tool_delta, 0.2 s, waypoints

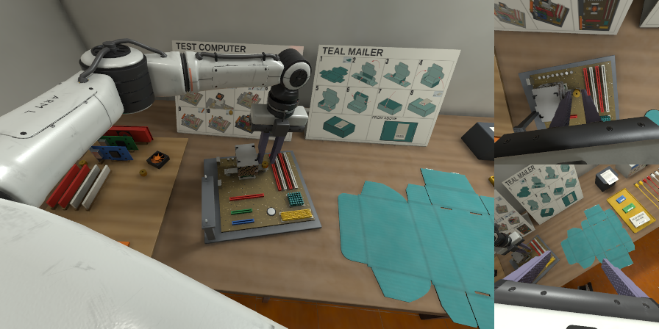R 320 140 110, 14 91 40, 71 19 -68, 128. L 56 455 404, -12 99 -2, 99 12 10, 25. Base. Camera 529, 0 77 64, 100 0 0

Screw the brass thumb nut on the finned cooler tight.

R500500500 L499499511500500453500 B500500500
